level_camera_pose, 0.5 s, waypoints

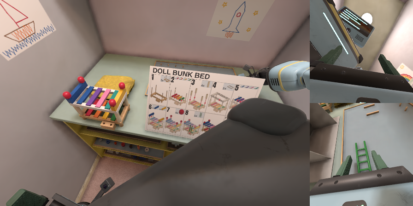R 387 496 519, -81 57 15, 18 0 98, 59. L -144 241 -11, 17 -98 10, -93 -13 35, 110. Base. Head -30 50. Camera 546, 0 77 64, 100 0 0
R597624380419557515518500598059 L464560247517402510407487535110 B500500500 E500500

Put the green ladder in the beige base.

R586631382
